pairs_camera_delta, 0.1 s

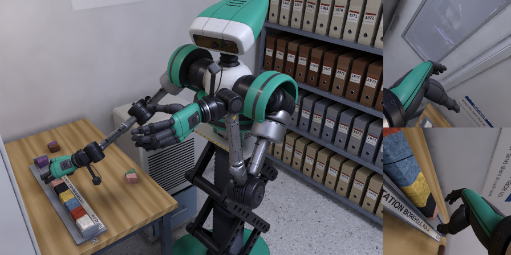R -525 193 1355, -49 34 80, -79 22 -57, 68, tips 15 5 125, 24 88 126, 6 88 125, -10 41 62, -21 39 56. L -114 -18 834, -97 1 23, 18 -57 80, 96, tips 15 12 123, 21 -106 124, 4 -106 125, -13 -107 122, -28 -104 102. Base. Camera 924, -1 -86 -51

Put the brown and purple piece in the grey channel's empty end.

R: position x=-18 y=-37 z=+30 rotation rx=+0.0 ry=+0.8 rz=+0.4 grip=-1 thumb thumb_x=+0 thumb_y=+0 thumb_z=+0 index index_x=-1 index_y=+0 index_z=+0 middle middle_x=+0 middle_y=+0 middle_z=+0 ring ring_x=+0 ring_y=+0 ring_z=+3 little little_x=+0 little_y=+0 little_z=+3 | L: position x=+0 y=+0 z=+0 | base forward=+0 left=+0 turn_left=+0.0
